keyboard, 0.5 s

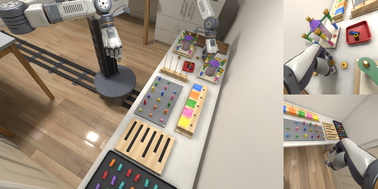R -101 507 589, 0 100 0, 38 0 -92, 17, tips 15 24 125, 15 69 126, 6 43 74, -10 40 66, -22 39 60. L 460 701 810, 0 100 0, -19 0 98, 16, tips 15 -25 124, 15 -69 126, 7 -44 74, -10 -40 66, -21 -39 60. Base. Camera 1517, 3 81 58, 100 -4 0

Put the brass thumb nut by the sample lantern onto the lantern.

L> x11 thumb -1 -7 0 index 0 9 0
